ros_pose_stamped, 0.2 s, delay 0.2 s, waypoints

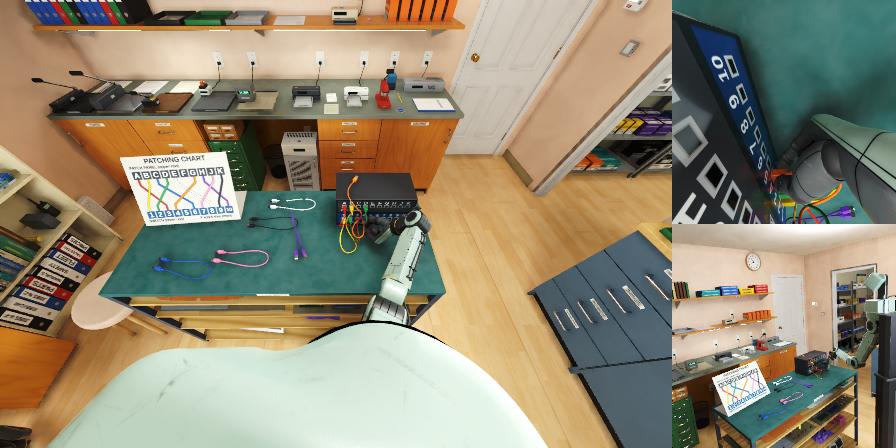R 688 228 916, 26 95 -19, -22 -13 -97, 0, tips 15 45 148, 22 72 152, 8 54 76, -13 52 67. Base. Head 30 52. Camera 96 38 1676, 53 31 -79, 50 -87 0
pose: {position: {x: 0.6884, y: 0.2279, z: 0.9163}, orientation: {x: -0.750, y: 0.172, z: -0.027, w: 0.638}}
gripper: {position: 0.0000}
thumb: {thumb_x: 0.0154, thumb_y: 0.0448, thumb_z: 0.1476}
index: {index_x: 0.0220, index_y: 0.0720, index_z: 0.1521}
middle: {middle_x: 0.0080, middle_y: 0.0537, middle_z: 0.0758}
ring: {ring_x: -0.0133, ring_y: 0.0518, ring_z: 0.0670}
base: {forward: 0.0000, left: 0.0000, turn_left: 0.000}
head: {pan: 0.523, tilt: 0.907}

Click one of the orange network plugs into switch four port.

pose: {position: {x: 0.6884, y: 0.2280, z: 0.9163}, orientation: {x: -0.751, y: 0.172, z: -0.027, w: 0.637}}
gripper: {position: 0.0070}
thumb: {thumb_x: 0.0164, thumb_y: 0.0372, thumb_z: 0.1476}
index: {index_x: 0.0212, index_y: 0.0786, index_z: 0.1505}
middle: {middle_x: 0.0080, middle_y: 0.0527, middle_z: 0.0788}
ring: {ring_x: -0.0133, ring_y: 0.0498, ring_z: 0.0710}
base: {forward: 0.0002, left: 0.0000, turn_left: 0.001}
head: {pan: 0.510, tilt: 0.907}
